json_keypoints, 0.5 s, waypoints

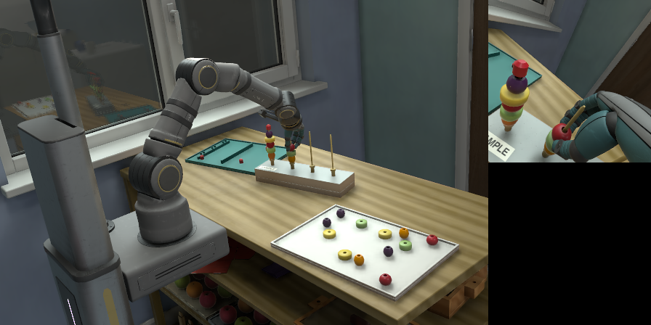R 593 120 125, -7 30 -95, 98 22 0, 19, tips 13 23 104, 20 55 105, 6 54 105. Base. Camera -477 -1148 746, 53 76 -37, 79 -61 -12
{"arm": {"points": [601.4, 84.2, 239.3, 574.4, 116.0, 125.1, 612.4, 124.6, 125.1], "thumb": [12.9, 23.0, 104.4], "index": [19.9, 55.2, 105.2], "middle": [5.6, 53.9, 104.8]}, "base": [0.0, 0.0, 0.000]}

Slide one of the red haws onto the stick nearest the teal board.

{"arm": {"points": [603.6, 80.0, 258.3, 573.2, 111.0, 144.2, 617.5, 120.9, 144.1], "thumb": [12.7, 19.0, 104.5], "index": [20.2, 58.6, 105.1], "middle": [5.6, 56.7, 104.8]}, "base": [0.0, -0.1, 0.000]}
